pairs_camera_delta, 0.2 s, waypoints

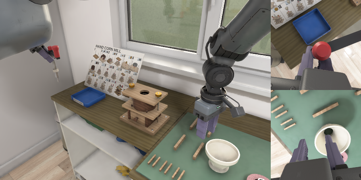R 227 132 620, 3 87 49, 81 -31 49, 38. L -428 -158 975, 59 67 45, 12 48 -87, 15. Base. Camera 1366, -3 -87 -49

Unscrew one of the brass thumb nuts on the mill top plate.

R: position x=-25 y=-37 z=+29 rotation rx=+0.4 ry=+12.0 rz=+6.7 grip=+3 | L: position x=+0 y=-1 z=+0 rotation rx=-0.1 ry=+0.1 rz=-0.2 grip=-15 | base forward=+0 left=+0 turn_left=+0.0
